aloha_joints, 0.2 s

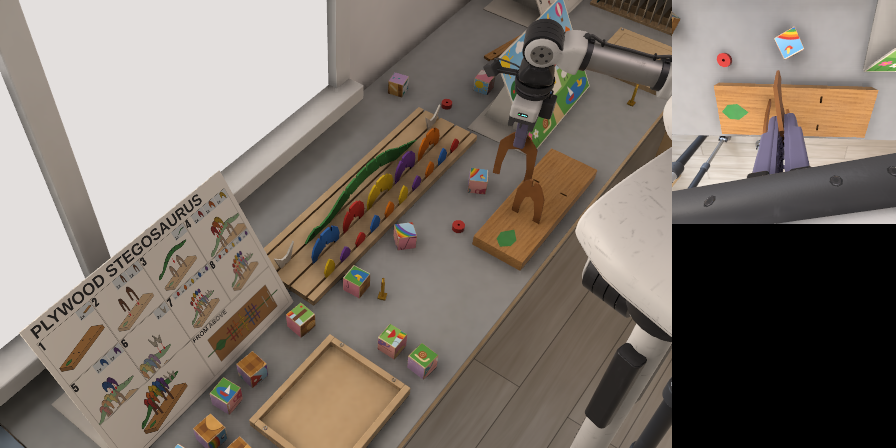R joints 85 104 -72 121 112 -98 9, 598 -144 187, 1 1 -100, 50 -87 0, 4. Torso joints 528. Base. Camera -103 800 1232, 53 -38 -75, -59 -81 -1
[1.492, 1.813, -1.249, 2.104, 1.949, -1.705, 0.158, 0.03, 0.528, 0.000, 0.000, 0.000]

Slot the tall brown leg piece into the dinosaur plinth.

[1.625, 1.783, -1.280, 2.108, 1.907, -1.694, 0.164, 0.00, 0.530, 0.000, 0.000, 0.000]
